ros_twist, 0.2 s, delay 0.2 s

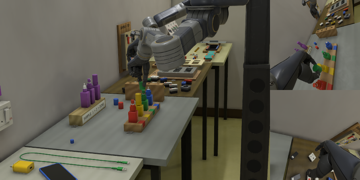R 539 -370 171, 0 0 -100, 88 -48 0, 47, tips 15 4 124, 15 89 125, 6 43 74, -10 40 66, -22 39 60. L 344 136 183, -1 1 -100, -69 73 1, 10, tips 15 -30 124, 15 -65 125, 7 -45 62, -10 -43 56, -22 -42 51. Base. Camera -116 1641 576, 30 -92 -26, -95 -30 -4

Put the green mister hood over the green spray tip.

right_twist: {linear: {x: 0.002, y: -0.003, z: -0.002}, angular: {x: 0.00, y: 0.00, z: 0.00}}
right_gripper: {position: 0.047}
right_thumb: {thumb_x: 0.000, thumb_y: 0.000, thumb_z: 0.000}
right_index: {index_x: 0.000, index_y: 0.000, index_z: 0.000}
right_middle: {middle_x: 0.000, middle_y: 0.000, middle_z: 0.000}
right_ring: {ring_x: 0.000, ring_y: 0.000, ring_z: 0.000}
right_little: {little_x: 0.000, little_y: 0.000, little_z: 0.000}
left_twist: {linear: {x: 0.051, y: -0.179, z: -0.044}, angular: {x: -0.04, y: -0.01, z: 0.43}}
left_gripper: {position: 0.000}
left_thumb: {thumb_x: 0.000, thumb_y: 0.000, thumb_z: 0.000}
left_index: {index_x: 0.000, index_y: 0.000, index_z: 0.000}
left_middle: {middle_x: 0.000, middle_y: 0.000, middle_z: 0.000}
left_ring: {ring_x: 0.000, ring_y: 0.000, ring_z: 0.000}
left_little: {little_x: 0.000, little_y: 0.000, little_z: 0.000}
cmd_vel: {linear: {x: 0.000, y: 0.000}, angular: {z: 0.00}}
